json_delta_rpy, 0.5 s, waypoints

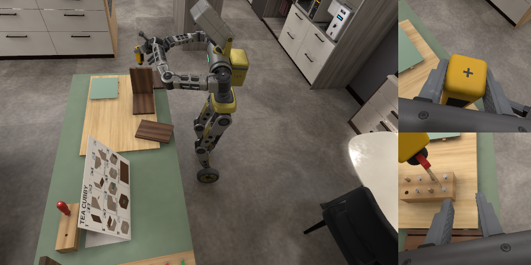R 494 -262 991, 71 23 -67, 31 -95 0, 30. L 553 -203 1118, 63 -51 -59, -63 -78 0, 42. Base. Camera 317 1230 2019, -11 -63 -77, -99 5 11

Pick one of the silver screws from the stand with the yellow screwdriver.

{"right": {"position": {"x": -0.2, "y": 0.2, "z": 0.2}}, "left": {"position": {"x": -1.5, "y": -0.9, "z": -3.1}, "rotation": {"roll": -0.3, "pitch": 0.0, "yaw": 0.0}, "grip": 0.29}}
